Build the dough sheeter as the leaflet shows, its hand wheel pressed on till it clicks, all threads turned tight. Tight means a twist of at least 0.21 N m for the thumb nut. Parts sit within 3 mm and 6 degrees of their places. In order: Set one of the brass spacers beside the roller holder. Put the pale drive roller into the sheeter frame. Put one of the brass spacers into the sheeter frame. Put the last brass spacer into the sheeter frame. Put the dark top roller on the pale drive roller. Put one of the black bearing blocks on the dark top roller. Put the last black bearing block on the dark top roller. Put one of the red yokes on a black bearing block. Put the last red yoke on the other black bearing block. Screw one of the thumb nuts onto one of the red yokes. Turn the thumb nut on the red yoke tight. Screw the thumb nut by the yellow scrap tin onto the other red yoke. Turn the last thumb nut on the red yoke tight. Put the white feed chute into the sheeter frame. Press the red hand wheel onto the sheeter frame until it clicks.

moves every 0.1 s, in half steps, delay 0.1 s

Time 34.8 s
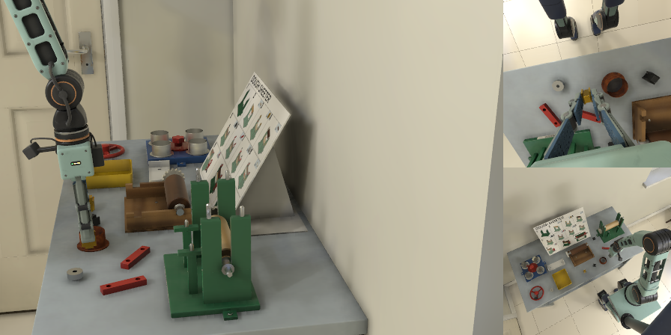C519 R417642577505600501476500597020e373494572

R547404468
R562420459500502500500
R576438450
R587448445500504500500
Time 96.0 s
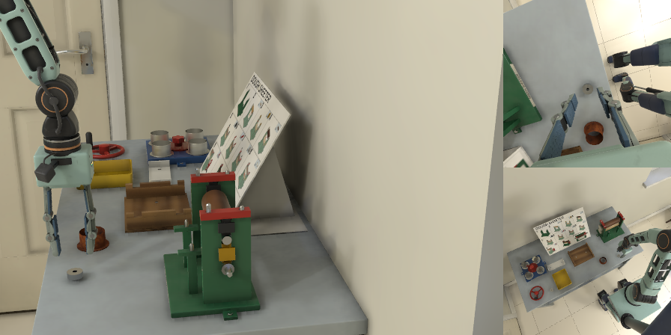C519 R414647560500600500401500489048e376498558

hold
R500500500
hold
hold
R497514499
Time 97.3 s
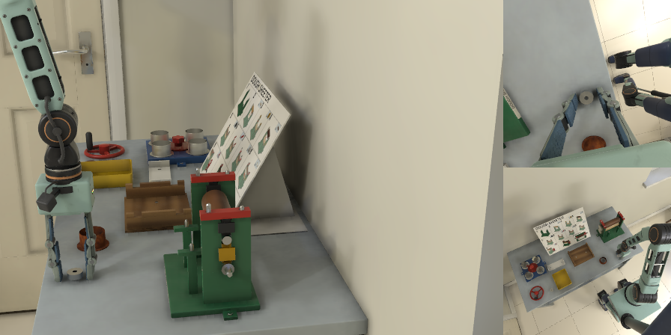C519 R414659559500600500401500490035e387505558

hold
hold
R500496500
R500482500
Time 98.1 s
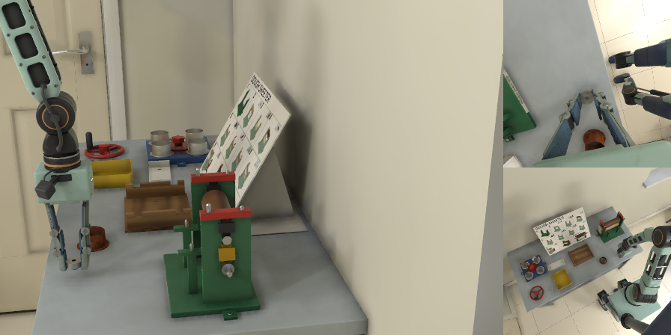C519 R414648559501600500401501488027e375497557

R550406478500474500500
R571416471501464502500
R583430465501458502500
R595442461500452500500
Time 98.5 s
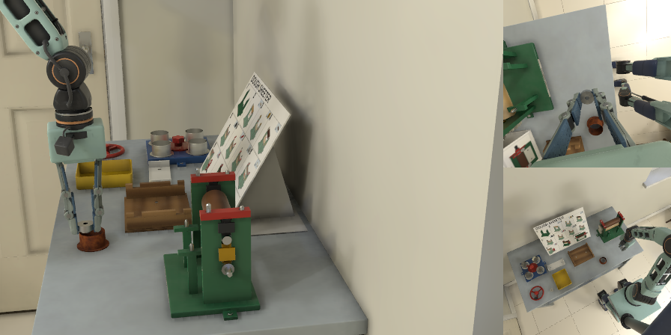C519 R426629554500600500406500467027e368494554

R598448458499450498500
R600450457499450498500
R598450460499450498500
R600450459499450498500
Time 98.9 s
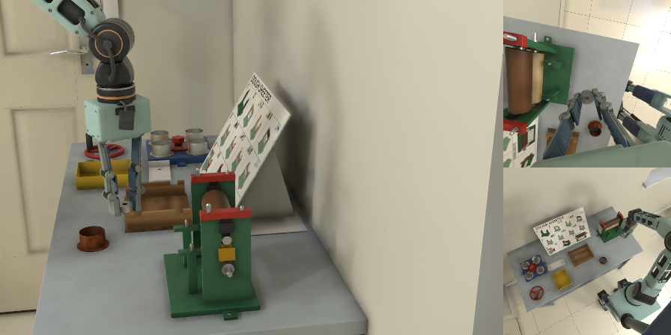C519 R448617546500600500424500435027e375501547

R596452459497452499500
R596450459497450499500
R595454461499452498500
R579470466499460498500
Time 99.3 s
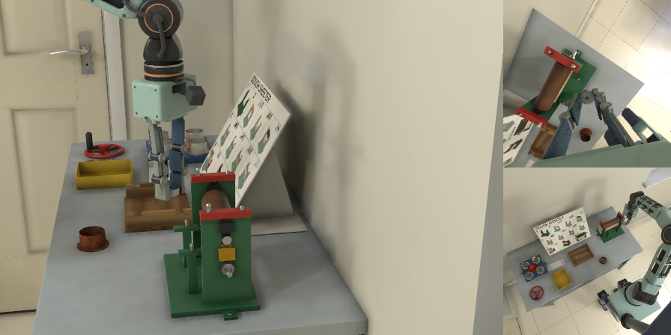C519 R469606537500600500454500411027e387512540

R560488477499470498500
R536506486499484498500
R515520493499494498500
R504518499
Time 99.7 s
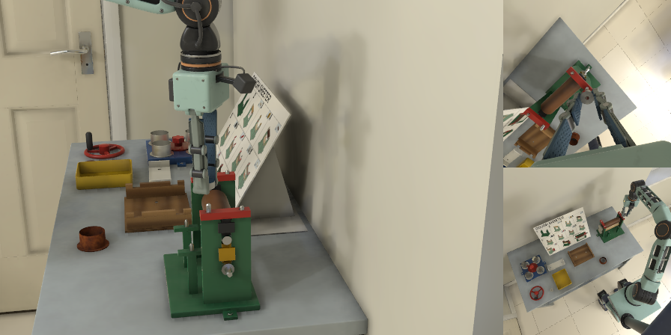C519 R480605533500600501471501404027e394520539

hold
R500500500
hold
hold
R498508501501488502500
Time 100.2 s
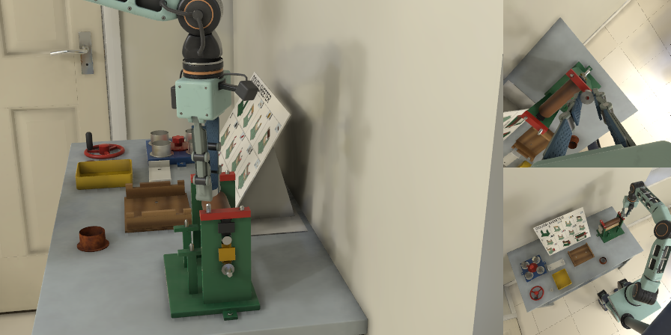C519 R480607532501600500471501404027e394520539

R498516501501480502500
R500518500501484502500
R500512500
R498510501500498500500
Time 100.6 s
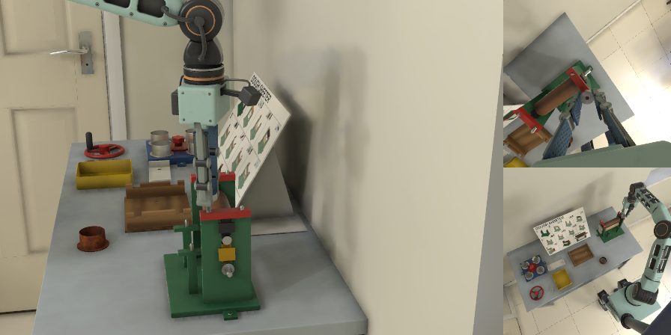C519 R480610532499600501481501402027e395522538

R498510501
R500510500
R500510500
hold
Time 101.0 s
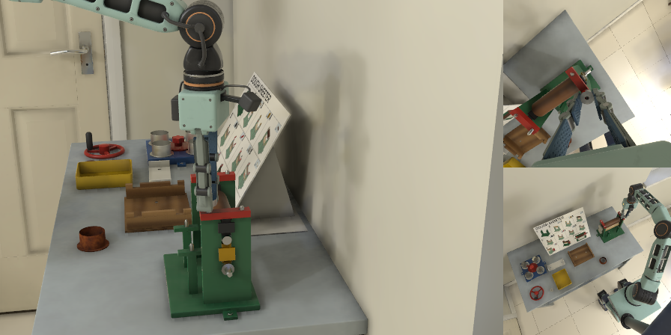C519 R480612532500600501482501402027e395522537

R500502500498508501500
R500502500498548501500
R499502498498592501500
R499502498498612501500
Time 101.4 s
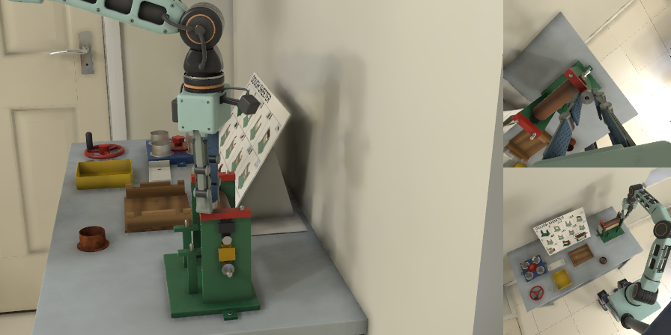C519 R480612533500600501458500409027e395521540

R499502498498614501500
R499502498498614501500
R499502498498614501500
R499502498498616501500
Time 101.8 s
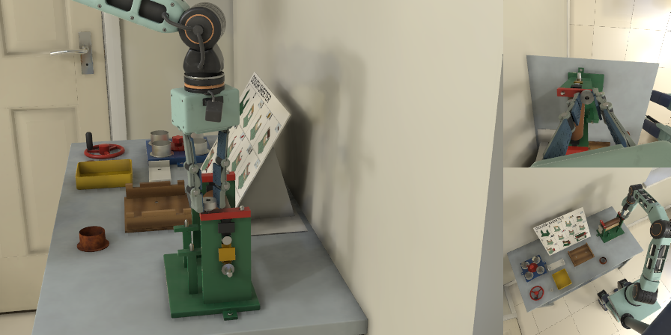C519 R480612533499600500404500472027e396519545

R499502498498616501500
R497502499498614501500
R497502499498614501500
R497502499498616501500
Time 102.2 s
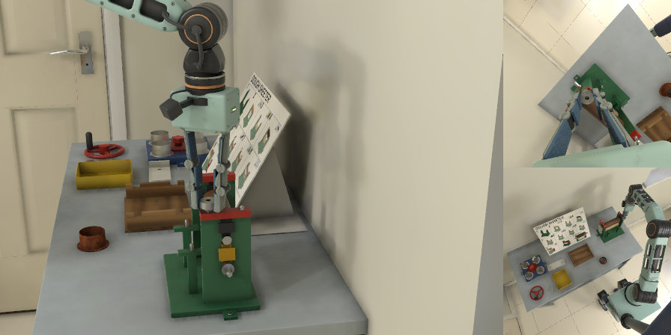C519 R480612533499600500417499556027e398518551

R497502499498614501500
R497502499498616501500
R497502499498616501500
R496502499498616501500
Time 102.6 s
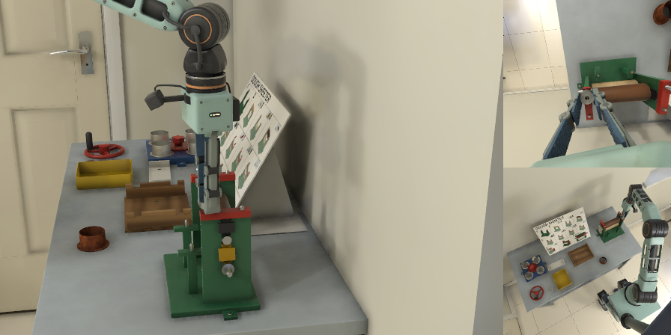C519 R480612532499600500488500599027e400518556

R496502499498616501500
R496502499498616501500
R496502501498616501500
R496502501498614501500
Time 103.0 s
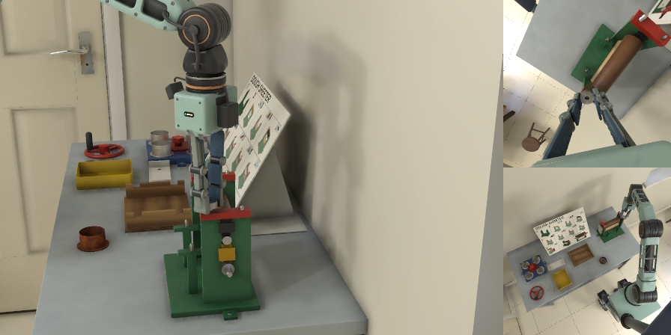C519 R480612532499600501568500573027e401519561

R496502501498616501500
R496502501498614501500
R496502501498614501500
R496502501498616501500
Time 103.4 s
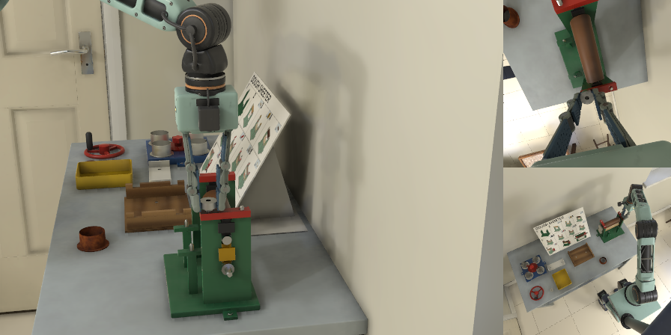C519 R480612532499600501600501496027e403519566

R498502501498618501500
R498502501498614501500
R498502501498614501500
R498502501498614501500
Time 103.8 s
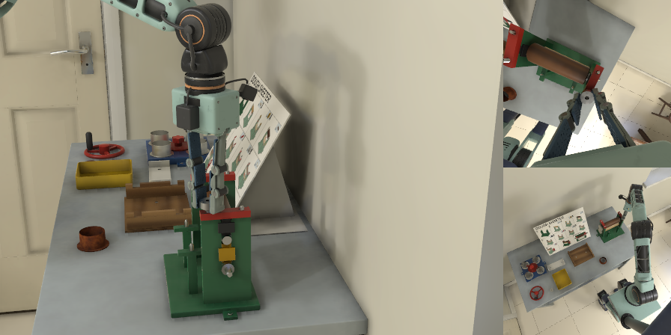C519 R480613532499600501561501421027e404521571

R498502501498618501500
R498502501498616501500
R498502501498606501500
R498502501498566501500
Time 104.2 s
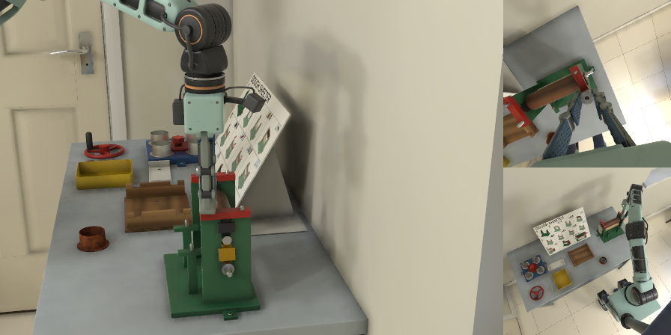C519 R480613532499600501479501402027e406523576

R498502501498524501500
hold
hold
R498502501498500501511
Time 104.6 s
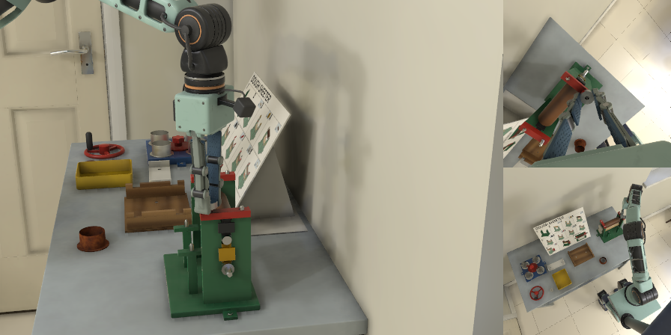C519 R480613532499600501460500408027e407524576

hold
hold
R502500499500498500500
R502500499500490500500
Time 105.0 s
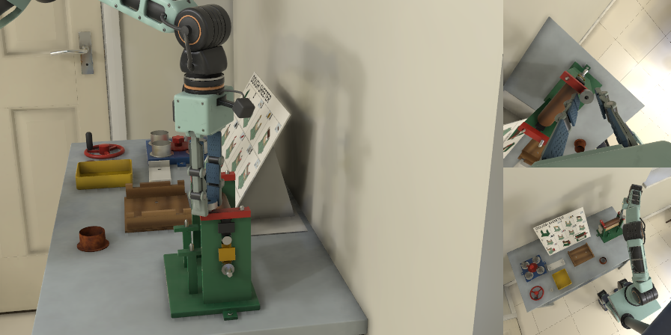C519 R480613532499600500460500408038e407524577

R500500500500452500500
R500498500500408500500
R499498498500388500500
R500500500501386502500
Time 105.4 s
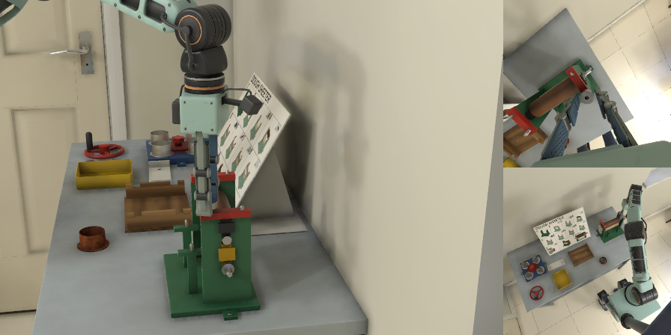C519 R480613532499600500506500400038e405522573

R501500502503386501500
R500500500503386501500
R499500498500386500500
R500500500500384500500
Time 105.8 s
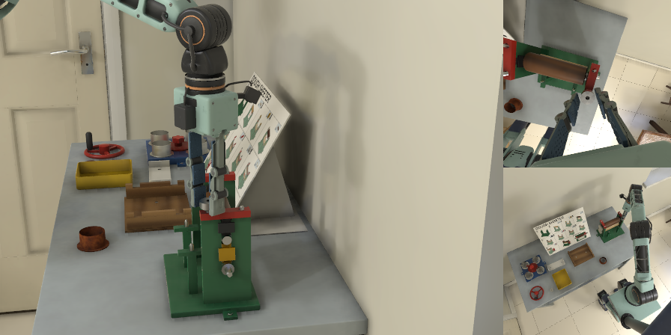C519 R480613532499600500579501439038e403520568

R500500500501384502500
R502500499503386501500
R500500500502386499500
R500500500500386500500
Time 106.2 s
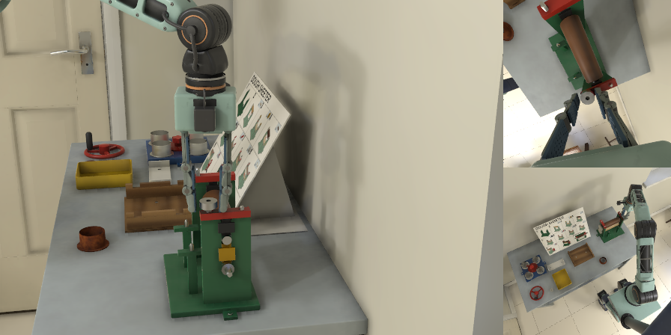C519 R480613532499600500598501521038e402519563

R500498500500384500500
R502500499501384502500
R500500500501384502500
R500500500501384502500
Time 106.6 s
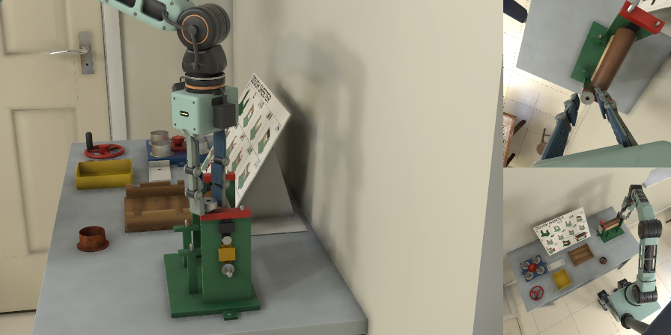C519 R480613532499600500547501588038e400518558

R500500500501386502500
R500502500503384501500
R500502500502384499500
R499500498500386500500
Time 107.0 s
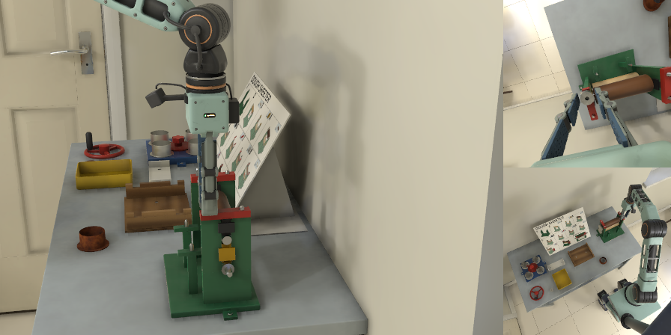C519 R480613532498600500463499593038e399518553

R500498500500384500500
R500500500501386502500
R500500500501386502500
R501500502500386500500
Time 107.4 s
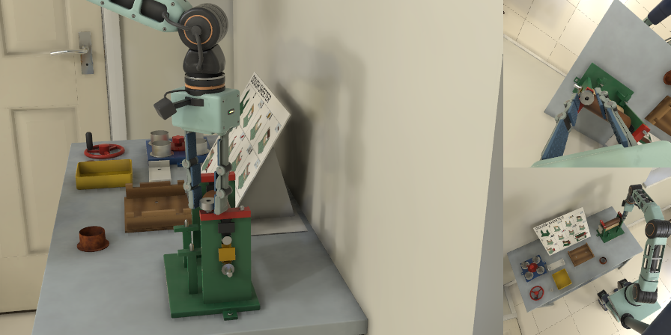C519 R480613532499600500405499532038e397519548

R500500500500384500500
R500500500500384500500
R500500500503384501500
R500500500501386502500
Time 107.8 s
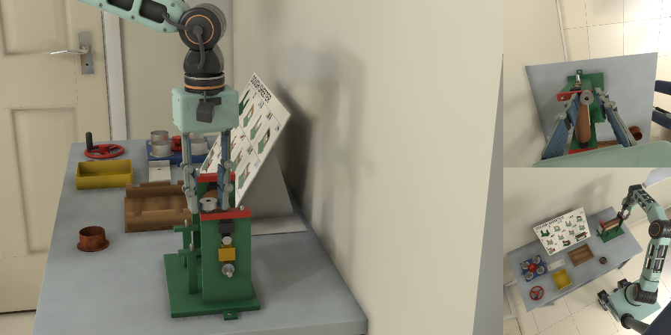C519 R480613532499600500415499448038e396520543

R499502498500386500500
R500500500500392500500e493512471
R500500500500434500500
R500500500500476500500
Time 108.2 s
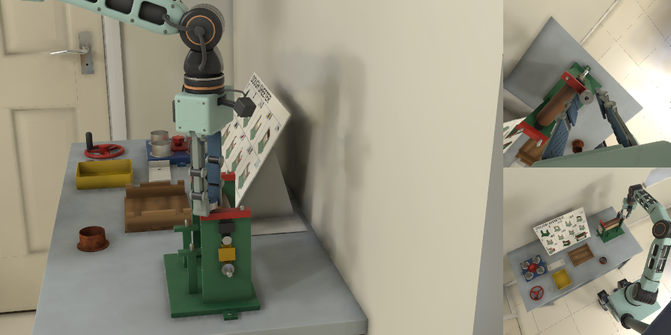C519 R480613532499600500477500403038e395522538

hold
hold
R500500500500500500462
hold
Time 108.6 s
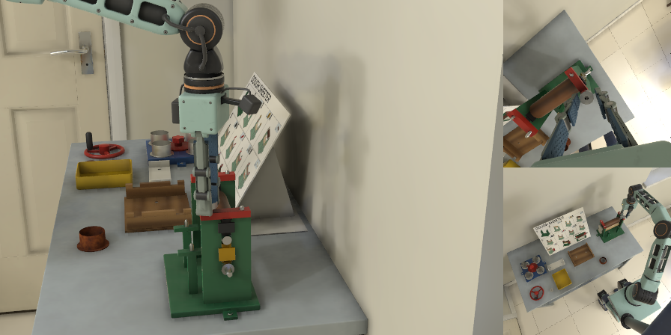C519 R480613532499600500482500402038e395522538

hold
hold
hold
hold
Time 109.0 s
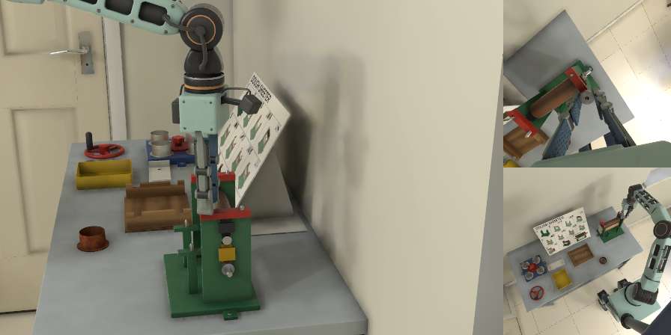C519 R480613532499600500482500402028e395522538

R499500498500508500500
R499500498500548500500
R499500498500592500500
R499500498500612500500
